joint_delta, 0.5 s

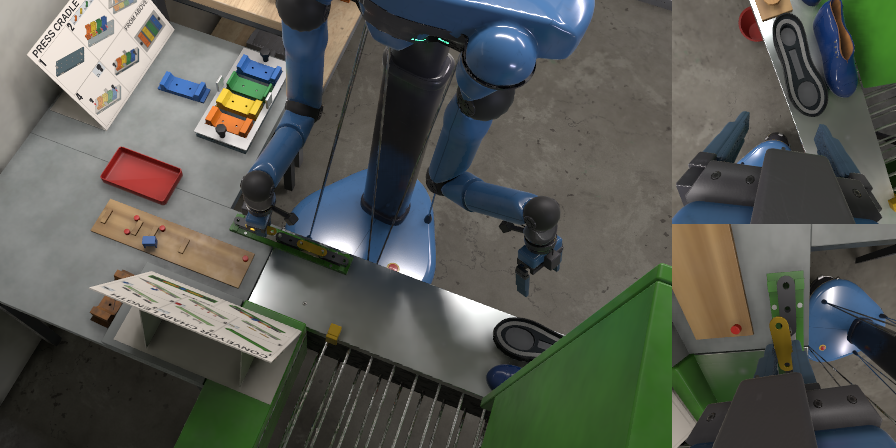R joints -12 -5 118 0 -113 86, 385 -153 70, 0 -1 -100, -96 -27 0, 24. L joints 68 -9 143 0 -113 0, 195 511 195, 13 35 -93, 93 -36 -1, 94. Torso joints 655. Base. Camera 930 333 1589, -39 -20 -90, -51 86 4

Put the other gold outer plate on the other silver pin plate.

R469484495506521595476 L501500500501500500500 B500500500
